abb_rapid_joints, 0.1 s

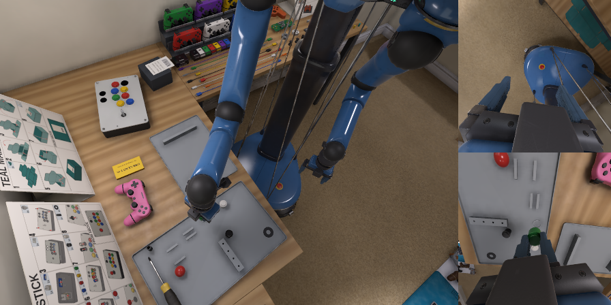R joints -13 33 79 0 -112 23, 602 -101 919, 0 0 -100, -19 -98 0, 24. L joints 0 -40 120 0 -79 0, 179 215 722, 0 0 -100, 0 -100 0, 94. Torso joints 676. Base. Camera 782 13 1734, -45 -15 -88, -45 89 8
T_ROB_R: MoveAbsJ [-12.6,32.9,79.3,-0.3,-112.1,23.2], vmax, fine, tool0;
T_ROB_R: g_MoveTo 23.5;
T_ROB_L: MoveAbsJ [0.3,-40.2,119.7,0.0,-79.5,-0.3], vmax, fine, tool0;
T_ROB_L: g_MoveTo 94.0;
Set_torso [676.2];
Set_base [0.0,0.0,0.0];

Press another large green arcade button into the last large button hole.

T_ROB_R: MoveAbsJ [-12.9,33.3,78.5,-0.5,-111.9,23.4], vmax, fine, tool0;
T_ROB_R: g_MoveTo 14.6;
T_ROB_L: MoveAbsJ [1.8,-39.9,119.4,0.2,-79.6,-1.8], vmax, fine, tool0;
Set_base [-13.1,-17.4,0.0];
